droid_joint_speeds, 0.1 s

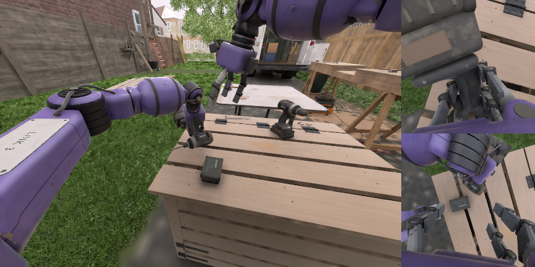R joints 151 46 -101 65 -51 81 -14, 688 42 1159, 9 25 -97, 87 -48 -5, 106. L joints 117 57 -80 70 -102 72 71, 819 178 941, 39 7 -92, 45 -88 12, 40. Torso joints 360. Camera 212 19 1306, 83 18 -52, 21 -98 0

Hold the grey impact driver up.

[0.12, -0.19, -0.16, -0.20, 0.16, -0.06, 0.55, 0.17, -0.07, 0.54, 0.01, 0.81, -0.17, -0.58, -0.91, 0.77, -0.021]
